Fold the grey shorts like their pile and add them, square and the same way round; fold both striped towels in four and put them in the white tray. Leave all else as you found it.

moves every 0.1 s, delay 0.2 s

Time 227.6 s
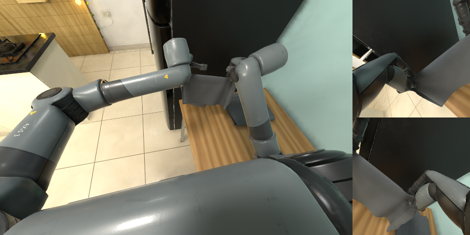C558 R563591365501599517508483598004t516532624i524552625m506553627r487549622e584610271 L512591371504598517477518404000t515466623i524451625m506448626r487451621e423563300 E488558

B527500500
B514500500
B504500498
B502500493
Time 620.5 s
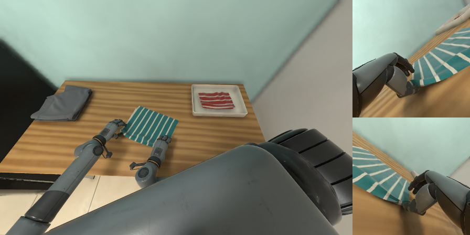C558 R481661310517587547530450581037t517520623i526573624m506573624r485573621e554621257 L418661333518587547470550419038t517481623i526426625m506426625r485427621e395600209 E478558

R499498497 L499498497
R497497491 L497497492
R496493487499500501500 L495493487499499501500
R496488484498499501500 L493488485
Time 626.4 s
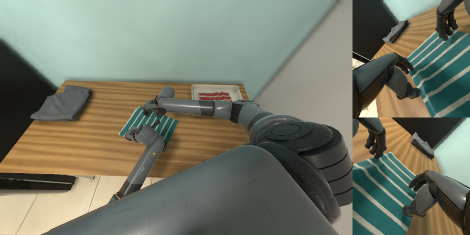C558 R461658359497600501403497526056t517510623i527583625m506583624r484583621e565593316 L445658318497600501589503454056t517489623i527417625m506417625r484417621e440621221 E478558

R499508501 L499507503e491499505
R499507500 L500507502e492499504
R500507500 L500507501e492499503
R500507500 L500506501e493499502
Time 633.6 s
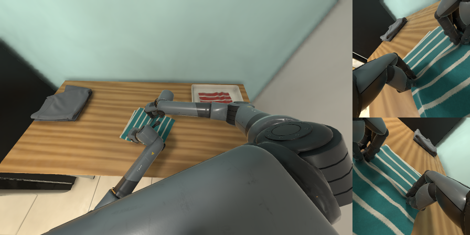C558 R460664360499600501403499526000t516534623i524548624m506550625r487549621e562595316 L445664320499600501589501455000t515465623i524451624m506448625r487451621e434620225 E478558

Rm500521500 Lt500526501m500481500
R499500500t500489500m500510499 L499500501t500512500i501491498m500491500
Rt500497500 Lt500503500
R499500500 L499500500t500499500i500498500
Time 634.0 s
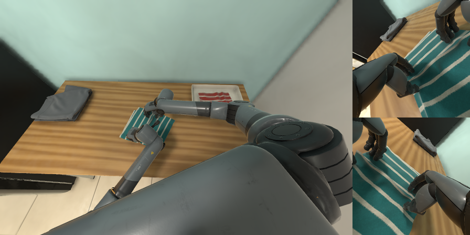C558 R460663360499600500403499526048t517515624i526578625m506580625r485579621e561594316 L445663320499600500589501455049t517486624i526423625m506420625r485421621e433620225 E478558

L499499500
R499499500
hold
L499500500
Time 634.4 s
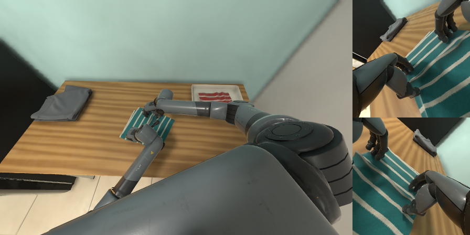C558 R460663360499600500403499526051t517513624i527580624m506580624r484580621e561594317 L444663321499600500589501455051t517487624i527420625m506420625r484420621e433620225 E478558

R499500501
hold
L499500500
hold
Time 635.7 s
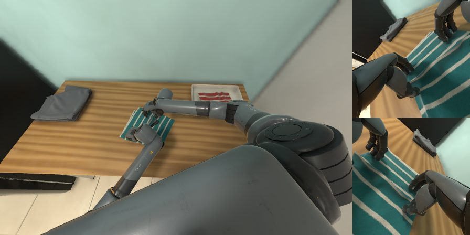C558 R459663361499600500403499526047t517516624i526578624m506579624r485578621e560594317 L444663321499600500589501455047t517485624i526422625m506421625r485422621e433619225 E478558

R497501501t501512498i499493499m500496499 L498501502t501487498i499509499m500506499
R497501501t499493501i500502501m500499501 L499501502500500499500t499507500i500498500m500501500
R499502501t500494501 L499502501t500505500
R500504500 L500504500
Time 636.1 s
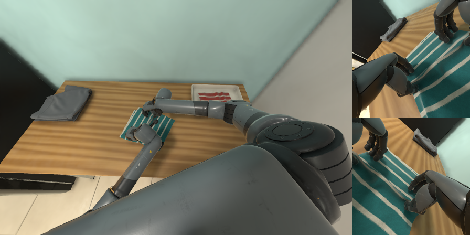C558 R458663361500600500403500526033t517525622i526573624m506576624r485576621e559594317 L443663321499600500589501455032t517475623i526428624m506425624r485424621e433619225 E478558

R500506499 L500505499t500504501
R500506499t500499500 L500505500m500499500
R500505500 L500505500
hold
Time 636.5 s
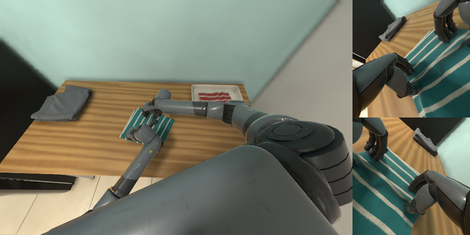C558 R457665361500600500403500526041t517518624i526576625m506575625r485576621e558595317 L443665322500600500589500455041t517482624i526424624m506425624r485424621e433619226 E478558

Rm500501500
hold
Lt500501500m500500501
Rt500503500i500497500m500498501r500497500 Lt500497500i500502501m500502501r500503500
Rt500505500i499494500m500496500r500495500 Lt500495500i500504500m500504500r500505500
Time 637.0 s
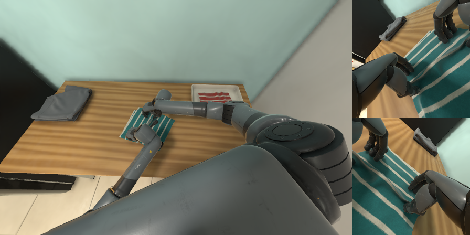C558 R457665362500600500403500526042t517517624i526575625m506575624r485576621e557595317 L443665322500600501589500455041t517482624i526424624m506424624r485424621e433619226 E478558

Rm500495500r500495500 Li500505500m500505500
Rt500505500i499494500m500495500r500495500 Lt500495500i499506500m500505500r500505500
Rt500505500i499494500m500495500r500495500 Lt500495500m500505500r500505500
Ri499494500m500495500r500495500 Li500505500m500505500r500505500
Rt500505500i499493500m500495500r500495500 Lt500495500i499506500m500505500r500505500
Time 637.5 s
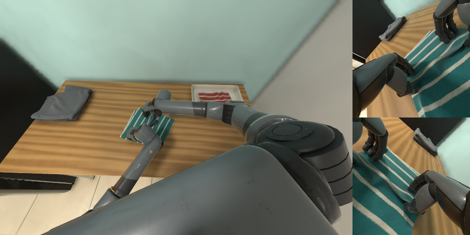C558 R457665362500600500403500526034t517521624i526570625m506571624r485571621e557595317 L443665322500600501589500455034t516479624i526428625m506429625r485429621e433619226 E478558

Rt500506499i499493499m500495500r500495500 Lt500495500i499506500m500505500r500505500
Ri499492499m500495500r500495500 Lt500495500i499506500m500505500r500505500
Rt500505500i499493499m500495500r500495500 Lt501495500i499507500m500505500r500505500
Rt500504500m500495500r500495500 Lt501494500i499507500m500505500r500505500
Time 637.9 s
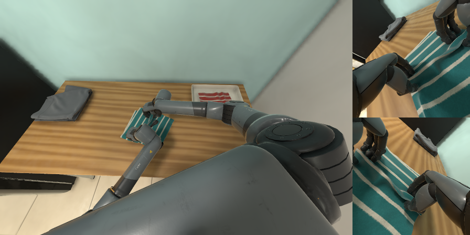C558 R457665361500600500403500526022t516526624i525563625m506565624r486564621e557595317 L443665322500600501589501455023t516474624i525434625m506435625r486436621e433619226 E478558

Rt500504500i500495500m500495500r500494500 Lt501494500i499507500m500505500r500505500
Rt500506500i500495500m500495500r500494500 Lt500494500i499508499m500505500r500505500
Rt500506500i499495500m500495500r501494500 Lt500494500i499509499m500505500r500505500
Rt500506500i499494500m500495500r501494500 Lt500493500i500504499m500505500r500505500
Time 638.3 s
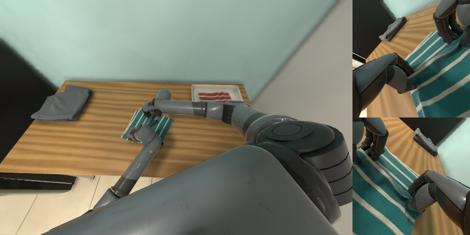C558 R457665361500600500403500525014t516528624i524557625m506559624r486558621e557595317 L443665322500600501589501455011t517468624i525440626m506441625r486442621e433619226 E478558

Rt501507499i499493499m500495500r501494500 Lt500492499i500502499m500506500r500505500
Rt501508499i499492498m500494499r501494500 Lt500496499m500506500r500506500
R501504501t501508499m500494499 Lm500505499r500506500
Rt500503500m500494500 Lt502480493i499511496m500506496r500503500
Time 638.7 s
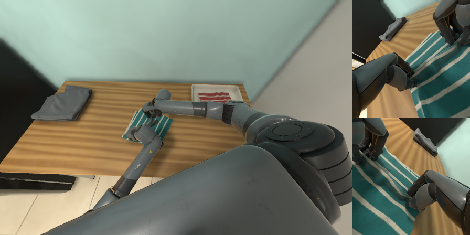C558 R457665361500600500403500525006t516532624i524554626m506555625r487551621e557595317 L443665322500600501589501455006t517466625i524442626m506445626r487447621e433619226 E478558

Rt500504499i500498499m500497500r500499499 Lt504466485i498519492m500509494
Rt502519494i499489496m500496498 Lt506456476i498524488m500512492
Rt504534485i498481491m500492494 L499504500499500500500m500512494
Rt506544477i498474487m500488493
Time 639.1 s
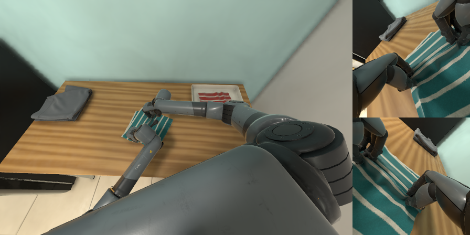C558 R457665362500600500403500525002t517533625i524551625m506550625r487547621e557595317 L443665322500600501589500455000t516463624i524445624m506447624r487452621e433619226 E478558

Rm500488493 Lt507460478i498523489
hold
hold
Ri498474486m500487493
hold
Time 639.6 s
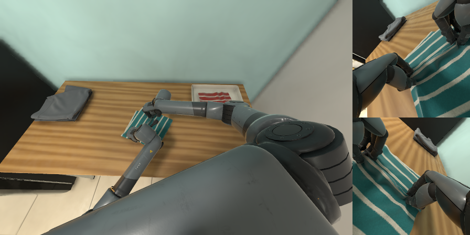C558 R457665362500600500403500526000t517535624i524551625m506551625r487548621e557595317 L443665322500600500589500455000t516462623i524445625m506446624r487452621e433619226 E478558

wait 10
R501502500 L498502500
R501500500 L498500500
R500496501500500500500 L499496500
R500491500 L500491499
R501485500 L500485499
R500482500 L500482500501500501500
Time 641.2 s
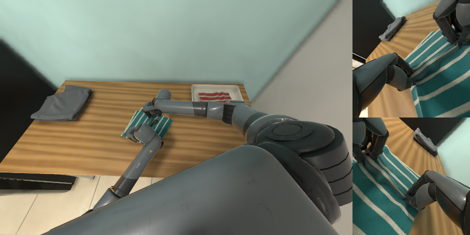C558 R457664361500600500403500526000t516535624i524550625m506552625r487548621e558594317 L443664322500600500589500455000t516462623i524445625m506446625r487452621e433619226 E478558

R500481500500499501500 L500481500e497499504
R500479500 L500479501500499501500
R500478500 L500478501
R500478500500500500500 L500477500
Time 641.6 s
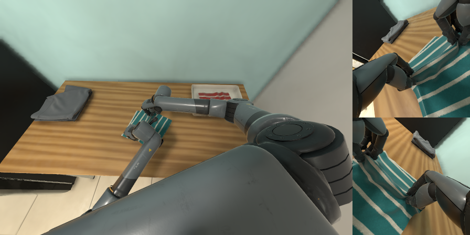C558 R457657361499600500403499525000t516535624i524550625m506552625r487548621e560592318 L443657322499600501589501455000t516462623i524445625m506446625r487452621e433619226 E478558

R500477500500500501500 L500476500500501501500
R501477501500501501500 L500476501501501501500
R501477501500502501500 L500476503501501501500
R501476502501502501500 L499476504500502501500
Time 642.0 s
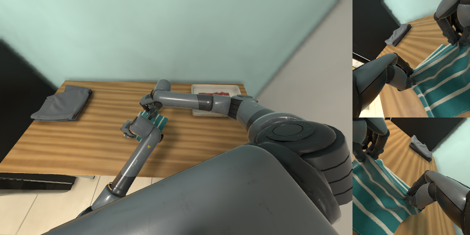C558 R458646361498600501403498525000t516535624i524550625m506552625r487548621e564589320 L443645322498600501589502455000t516462623i524445625m506446625r487452621e433619229 E478558

R501477503500502501500 L499476504500502501500e495498511
R501478503500501501500 L499477504500502501500
R502478503500502501500 L499479505500502501500
R503478504500503501500 L499479507501503501500
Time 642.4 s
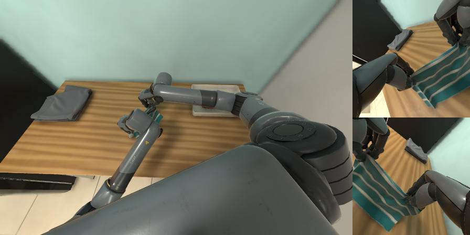C558 R458635362496600501404496528000t516535624i524550625m506552625r487548621e566586321 L442634323496600502588504453000t516462623i524445625m506446625r487452621e432618234 E478558

R504479506501504501500 L499480509501505502500
R505480509501506501500 L499480512501506502500
R507480512500508502500 L498482516501507501500
R508481514500508502500 L499483518501507501500
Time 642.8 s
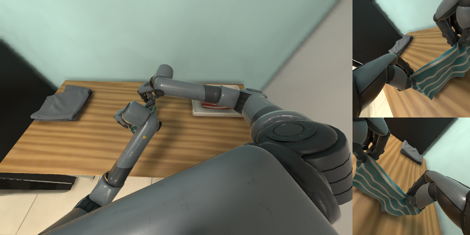C558 R459627364495600502405494532000t516535624i524550625m506552625r487548621e568584322 L442626326495600503585506448000t516462623i524445625m506446625r487452621e431617237 E478558

R510483515501507502500 L499484519501507502500
R510484514501507501500 L499485520502507501500
R508487512501508501500t507543477 L498487518502507501500
R507489510501508502500 L497489516501508501500e491493511
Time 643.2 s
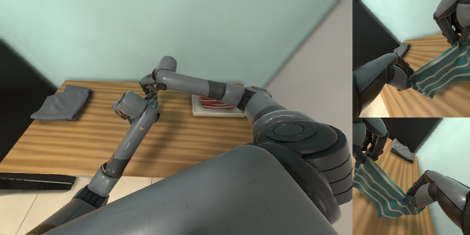C558 R463618371492600504411491544000t516535624i524550625m506552625r487548621e571582322 L441618335493600505578509439000t516461623i524445625m506446625r487452621e429614246 E478558

R507490508501507502500 L497490515502508502500e490493509
R506491506502507502500 L498491514502507502500
R506493506502508502500e505499498 L498493512502507501500
R506493506501508502500 L498493512502508501500
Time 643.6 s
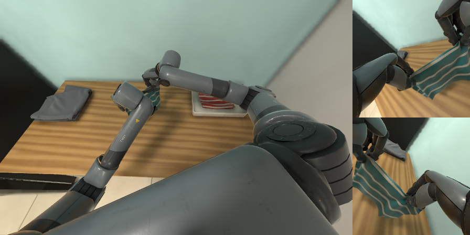C558 R466613374490599506416488552000t516535624i524550625m506552625r487548621e573581322 L441613342491599508571512431000t516461623i524445625m506446625r487452621e426611250 E478558

R505494504501506501500 L498494511502507501500
R504497503501505501500 L497496509502506501500
R503498503501505501500 L497497507502505501500
R502498502501504501500 L498498506501504501500
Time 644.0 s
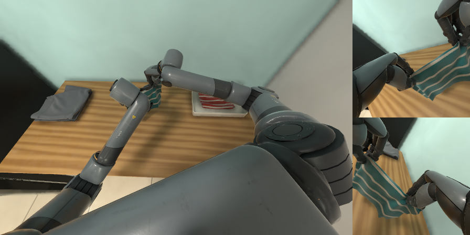C558 R469610377488599510423484562000t516535624i524550625m506552625r487548621e575582320 L440610348490599512562515423000t516461623i524445625m506446625r487452621e423609252 E478558

R501499500501503501500 L499499504
R501500500r500495497 L500500502501502500500
hold
hold
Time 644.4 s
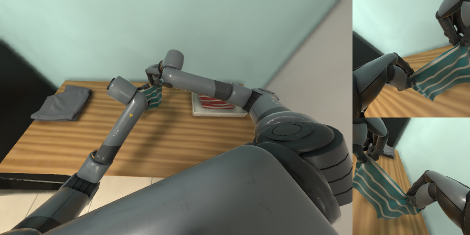C558 R470609378487598512427482566000t515535624i524550625m506553626r487548621e575583320 L439610350490599513558517421000t516461623i524445625m506446625r487452621e422609253 E478558

Rr500499500
hold
hold
Rr500499500
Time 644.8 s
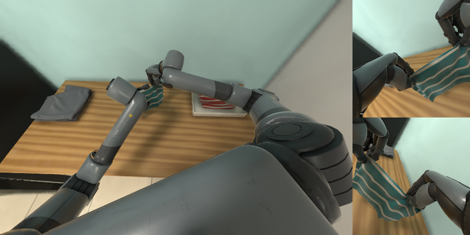C558 R470609378487598512427482566000t515535624i524550625m506553626r488543618e575583320 L439610350490598514557517420000t516461623i524445625m506446625r487452621e422609252 E478558

hold
hold
hold
hold
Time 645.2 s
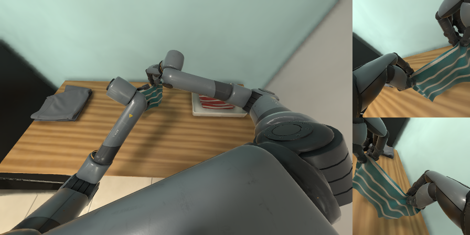C558 R470609378487598512427482566000t515535624i524550625m506553626r488543619e575583320 L439610350490598514557517420000t516461623i524445625m506446625r487452621e422609252 E478558

hold
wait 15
B500500498
B501500490
B503500478
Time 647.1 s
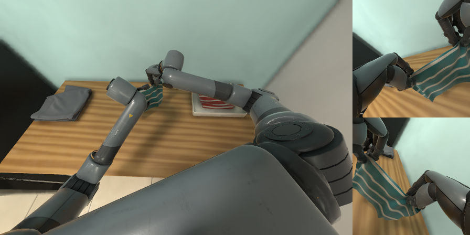C558 R470609378487598512427482566000t515535624i524550625m506553626r488543619e575583320 L439610350490598514557517420000t516461623i524445625m506446625r487452621e422609252 E478558

R501500500500501500500 L501500501 B505500465
R502500501 B506500455
R502501501 B507500446
R502500500 L502499500 B508500439
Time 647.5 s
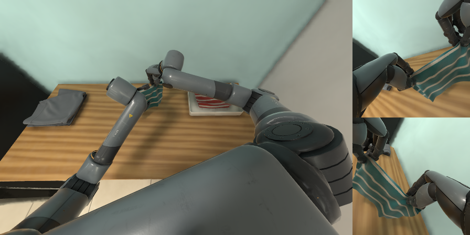C558 R470609378487598512427482566000t515535624i524550625m506553626r488543619e575583320 L439610351490598515557517420000t516461623i524445625m506446625r487452621e422609252 E478558

L501499500 B509499433
R501499500 B510499427
B510499424
L501500500 B510499423
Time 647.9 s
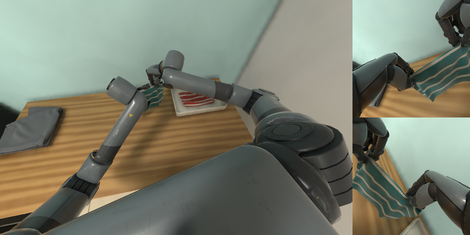C558 R470609378487598512427482566000t515535624i524550625m506553626r488543619e575583320 L439609351490598515557517420000t516461623i524445625m506446625r487452621e422609252 E478558

Rm500485492 B510499422
B510499425
B510499430
B509499434
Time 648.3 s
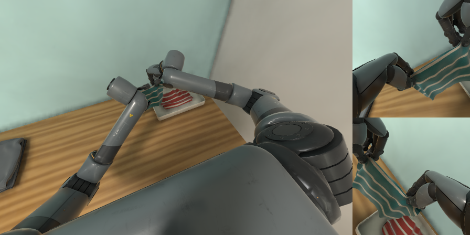C558 R470609378487598512427482566000t515535624i524550625m506553626r488543619e575583319 L439610351490598514557517420000t516461623i524445625m506446625r487452621e422609252 E478558

B508499440
R500500499 B507500450
B506500460
B504500469
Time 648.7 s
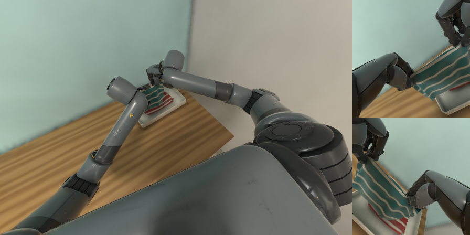C558 R470610378487598512427482566000t515536624i524550625m506553626r488543619e575583319 L439610351490598514557517420000t517461623i524445625m506446625r487452621e422609252 E478558

R498500499 L498500499500500500500 B502500479
R498499499 B501500491
R498499499 L498499498
hold
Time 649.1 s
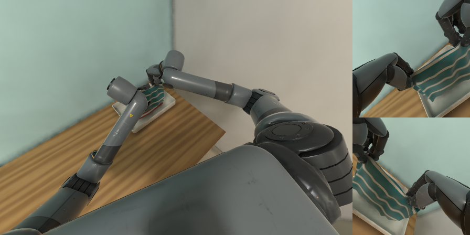C558 R470610378487598512427482566000t515535624i524550625m506553626r488543619e575583319 L439610350490598514557517420000t517461623i524445625m506446625r487452621e422609252 E478558

L499500500
hold
hold
hold
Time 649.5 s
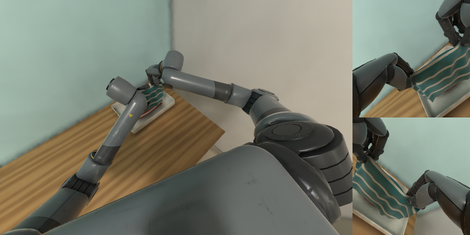C558 R470610378487598512427482566000t515535624i524550625m506553626r488543619e575583320 L439610350490598514557517420000t517461623i524445625m506446625r487452621e422609252 E478558

hold
hold
hold
hold
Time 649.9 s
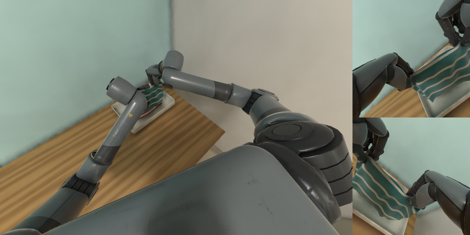C558 R470610378487598512427482566000t515535624i524550625m506553626r488543619e575583320 L439609351490598514557517420000t517461623i524445625m506446625r487452621e422609252 E478558

hold
hold
hold
hold
hold
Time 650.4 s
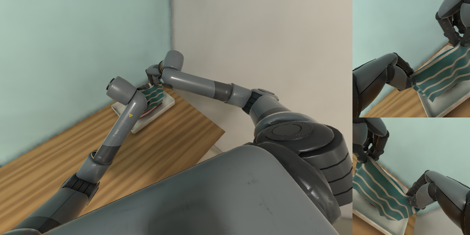C558 R470610378487598512427482566000t515535624i524550625m506553626r488543619e575583320 L439609350490598514557517420000t517461623i524445625m506446625r487452621e422609252 E478558

hold
hold
hold
hold
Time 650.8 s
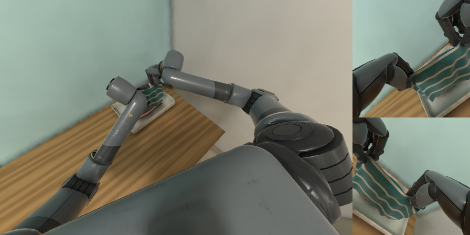C558 R470610378487598512427482566000t515535624i524550625m506553626r488543619e575583320 L439609350490598514557517420000t517461623i524445625m506446625r487452621e422609252 E478558

hold
R498500502 L498500502
R495500505501500501500 L495500505501500501500
R491500509502500502500 L491501508503500502500
R488501512503500503500 L488501511504500502500
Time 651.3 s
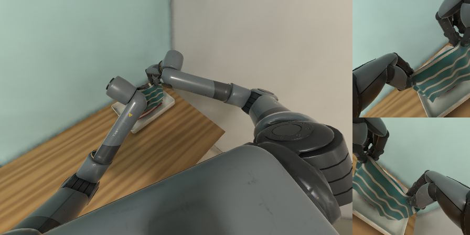C558 R469610379487598512427482566000t515535624i524550625m506553626r488543619e574583320 L438609351490598514557518420000t517461623i524445625m506446625r487452621e422609253 E478558

R486502515504499504500 L485502514504499503500
R484503516504499505500 L484503516505499504500
R483504517504500505500 L484504517505500504500
R483504517504500505500 L483504517505500503500
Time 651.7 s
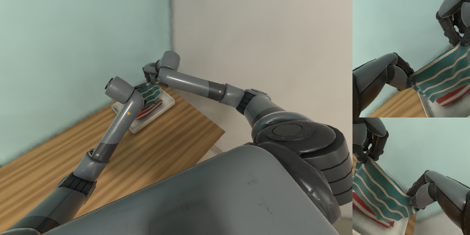C558 R462610386481597517428474564000t514536624i524550625m506553626r488542619e569585321 L432610358485597521557526422000t517461623i524444625m506446625r487452621e419607253 E478558

R483505517504499504500 L483504516505499503500
R484505517504499504500 L484505516505499504500
R485505517504500505500 L484506516506500504500
R485506517505500506500 L484506516506500504500
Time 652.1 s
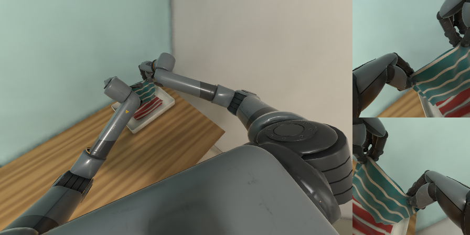C558 R455612394475594522429466562000t514536624i524550625m506553626r488542619e561587322 L424612366479594527556534425000t517461623i524444625m506446625r487452621e417606254 E478558

R484506517506500506500 L485507516506500505500e493495501
R484507516506500507500 L485509515507500505500e493496501
R485509515506500507500 L485510514507500505500i498524488
R486510515505500506500 L486510514506501505500
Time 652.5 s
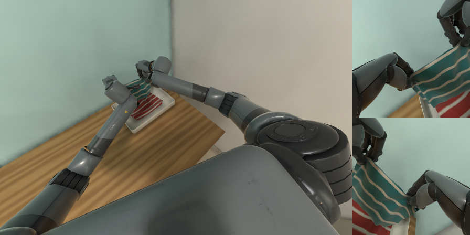C558 R448615401468590528432457559000t514536624i524550625m506553626r488542619e555589322 L418615373473590534554543428000t517461623i524444625m506446625r487452621e415605255 E478558

R487510514505500506500 L487510514506501504500
R488510513505500506500 L489510512506500503500
R491509510504501504500 L491508509505500503500
R493506508503501503500 L493507507504500503500
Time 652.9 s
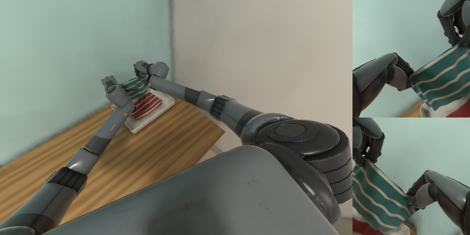C558 R441620408459584535437446555000t514536624i524550625m506553626r488542619e544592319 L411620380467584543550554433000t517461623i524444625m506446625r487452621e414603256 E478558

R495505505502500503500 L495505505
R497503503502500502500 L497502503502500501500
hold
L500500500
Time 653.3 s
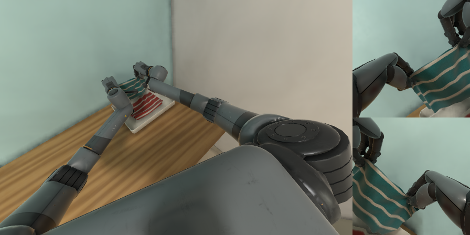C558 R439622411456581539439441553000t514536624i524550625m506553626r488542619e539593318 L409622383465581547549559435000t517461623i524444625m506446625r487452621e414603257 E478558

L500500500
hold
hold
hold
hold
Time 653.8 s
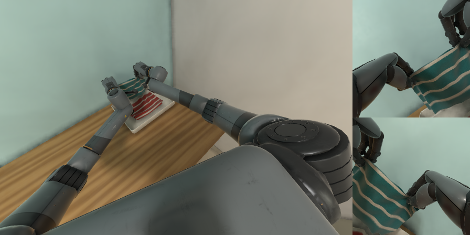C558 R439622411456581539439441553000t514536624i524550625m506553626r488542619e538594318 L408622383465581547549559435000t517461623i524444625m506446625r487452621e414603257 E478558

hold
hold
hold
hold
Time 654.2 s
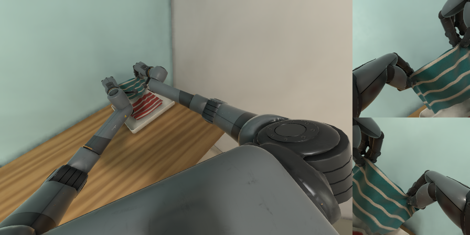C558 R439622411456581539439441553000t514536624i524550625m506553626r488542619e538594318 L408622383465581547549559435000t517461623i524444625m506446625r487452621e414603257 E478558

hold
R501502499500500501500 L501502498
R503504497501500501500 L503504497501500501500
R505507495502500502500 L505507495502500502500
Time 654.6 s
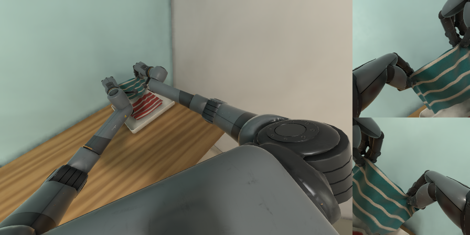C558 R439622411456581539439441553000t514536624i524550625m506553626r488542619e538594318 L408622383465581547549559436000t517461623i524444625m506446625r487452621e414603257 E478558

R506509493502500502500 L507510493502500502500
R507510492501500502500 L508511491502500501500
R508510491501500502500 L508511491502500501500
R508510491 L508510491
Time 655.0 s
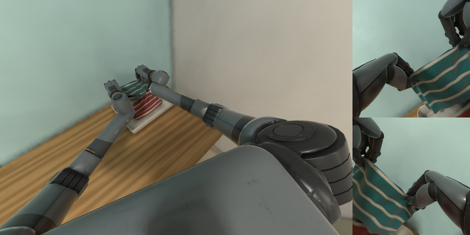C558 R442626408454579541441438552000t514536624i524550625m506553626r488542619e540599313 L411626380463578549547562437000t517461623i524444625m506446625r487452621e415605254 E478558

R508509491501500501500 L508510491
R509509491 L509509491
R509509491 L509510490
R509509491 L508509490
